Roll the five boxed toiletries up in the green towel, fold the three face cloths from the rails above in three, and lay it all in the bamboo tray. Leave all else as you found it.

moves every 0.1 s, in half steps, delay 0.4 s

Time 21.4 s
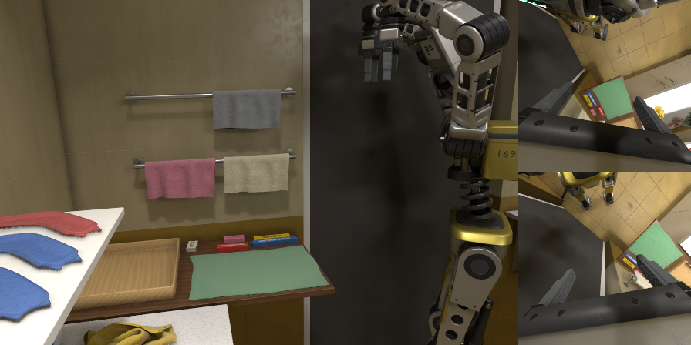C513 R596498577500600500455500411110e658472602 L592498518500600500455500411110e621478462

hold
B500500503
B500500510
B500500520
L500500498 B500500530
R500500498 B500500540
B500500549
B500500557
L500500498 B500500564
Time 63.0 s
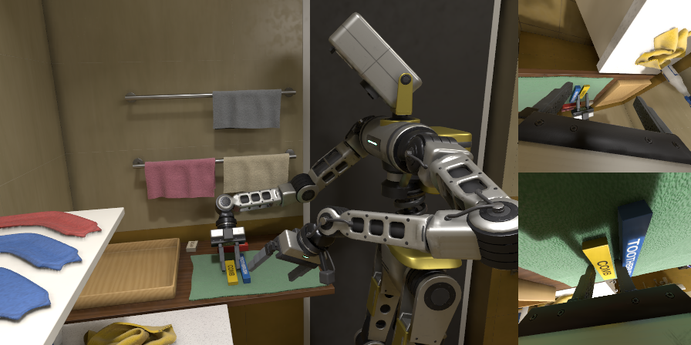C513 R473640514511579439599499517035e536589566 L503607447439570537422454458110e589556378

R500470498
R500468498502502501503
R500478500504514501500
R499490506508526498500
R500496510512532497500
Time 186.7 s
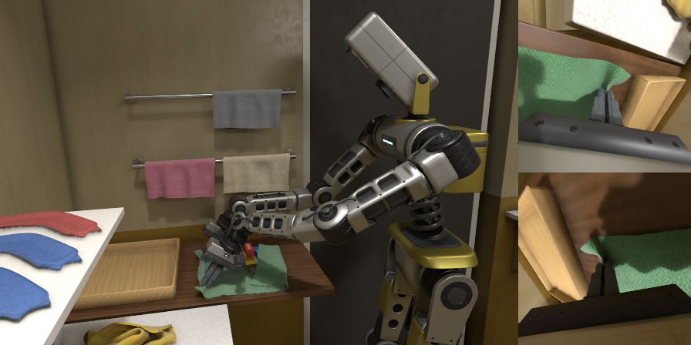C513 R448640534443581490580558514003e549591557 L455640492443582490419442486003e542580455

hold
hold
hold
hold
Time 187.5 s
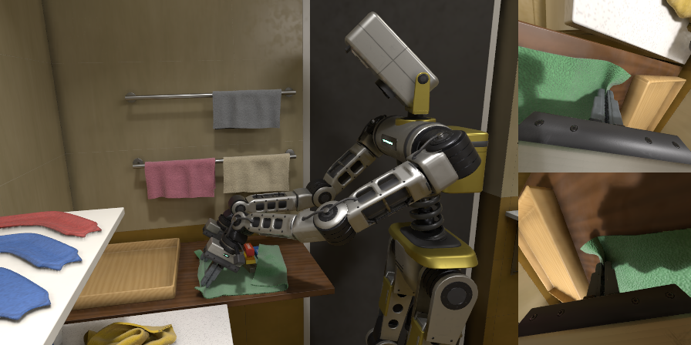C513 R448640534443581490580558514003e549591557 L455640492443582490419442486003e542580455

R498496499 L498496500
R498496500500500500513 L498494500502500500513
R496492501 L498492500
R498496500500500498512 L498494499500500500512
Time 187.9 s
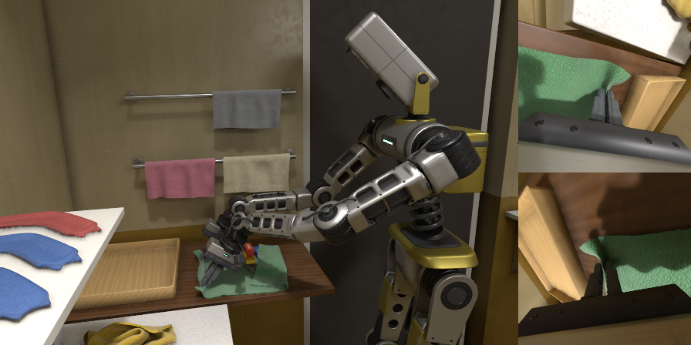C513 R447639534443582490580558514015e549591557 L455640492443582490419442486014e542580455

R496490499 L496488501
R498486500 L498484500500500498500
R504462499499500502500 L503460497501500496500
R510440498499500504500 L512440491501500494500
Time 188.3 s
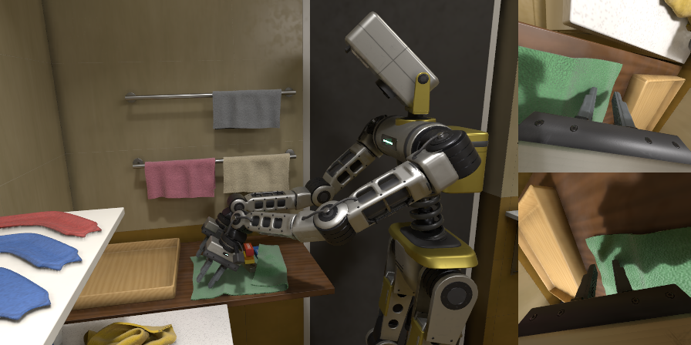C513 R447638534443582490580558514039e549590556 L455638492443582491419443486039e542580454

R518436498499500504500 L522434487503500493500
R528444496499500504500e523524501 L528440481502498491500
R545462498499500506500 L536456471503492487500e498490457
R563478497499500506497 L547472462505486485500e502494456
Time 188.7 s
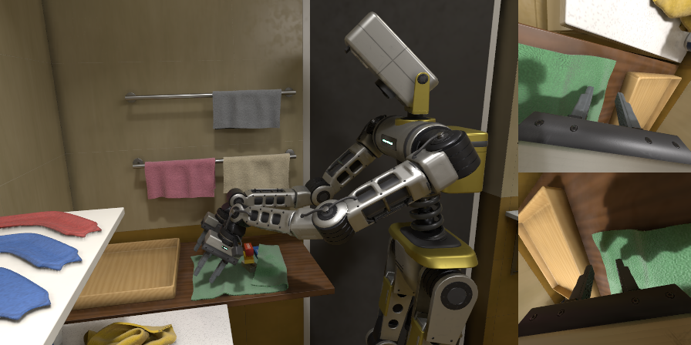C513 R448630534443581490580558514040e549591557 L455630491445583491418445486040e541578451

R583488497499500506500 L556482452504482483500
R598492497498500509500 L565488446504482481497
R604496498498500509500 L569492443506482480500
R604498498499500506500 L571496442506480480500
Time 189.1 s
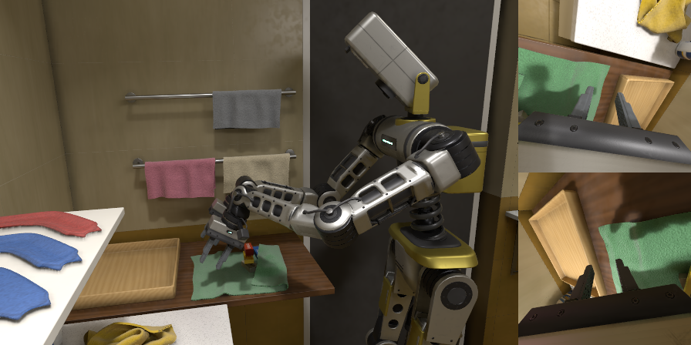C513 R455622533440579489578561513039e554596558 L462621487452587491415451482040e540576444

R598500497499500504500e586536508 L567500445508480480500
R594502498499500504497 L564504450510480479500
R592504497499500504500 L565506452510478479500
R588506498 L563504452510478479500
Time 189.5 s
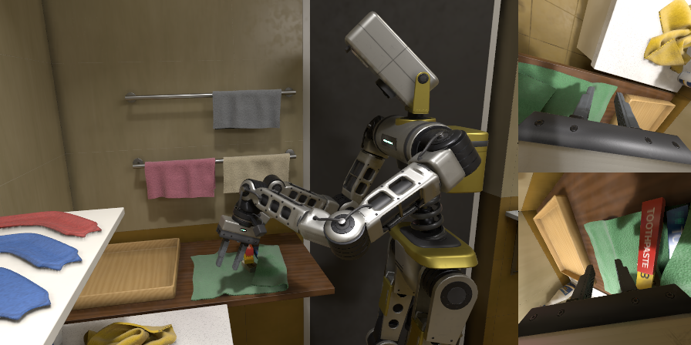C513 R479620533435575488574566512037e576609562 L477618474467594488412465467037e545579429

R580506500501500504500 L558506458510480481500
R569508498 L549506464508482484500
R553508500499500502500e559500507 L539504472505486486500e518498471
R535506500 L526502481504492491500e511492477
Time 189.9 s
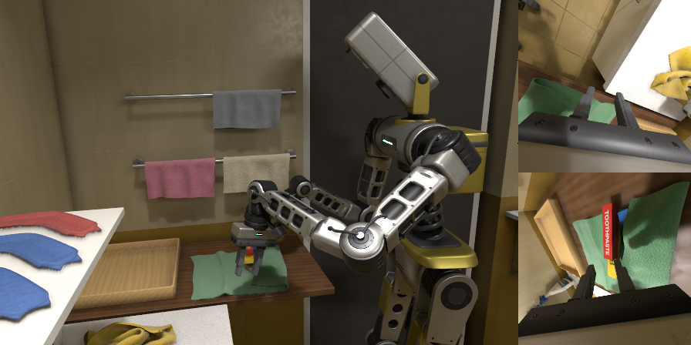C513 R498620532432572488572569512034e594614565 L491618463482598491415480452037e551582420

R518502500 L512502491503496495500e505494486
hold
L500502500
hold
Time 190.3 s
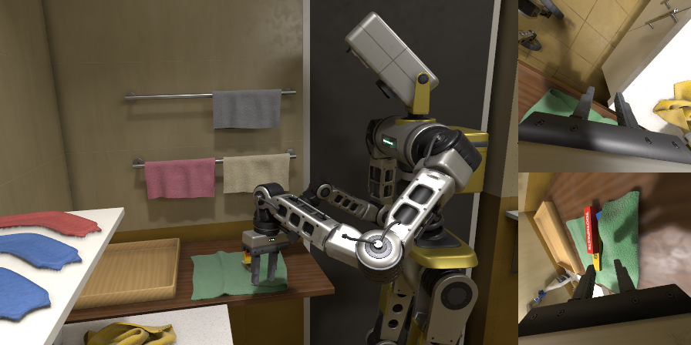C513 R510621532431571488570570512034e605615567 L499619458491599494418490443037e555582415

hold
hold
B501500496
B501500485
B500500470
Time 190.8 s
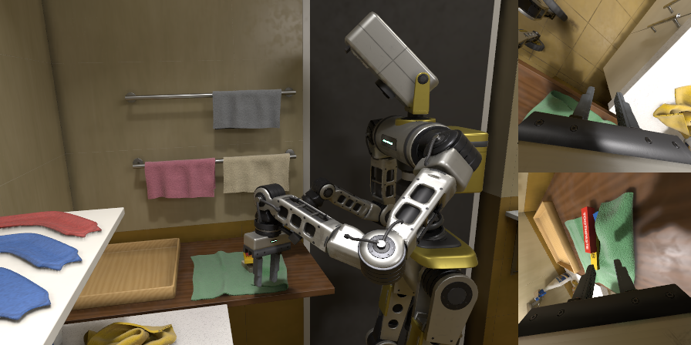C513 R511621532431571488570570512034e607615567 L500619457493600495419491442037e556582413

R500500502 B499500455
L501498502 B500500443
R501500502 L499500503 B500500434
L499500503 B500500429
R501500502 B500500429
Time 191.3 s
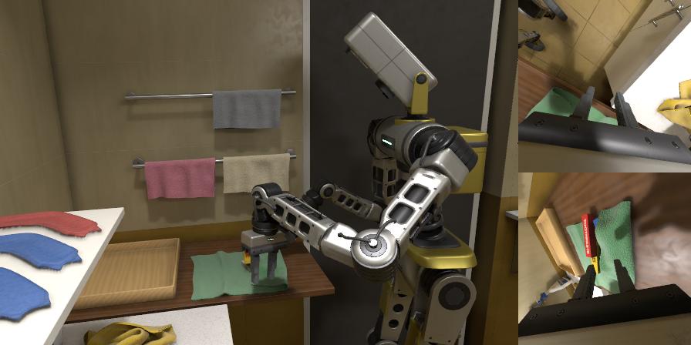C513 R512622537430571491571570509034e610615567 L497620462493600496416491446037e552582416

B500500433
B500500440
B500500450
B500500464
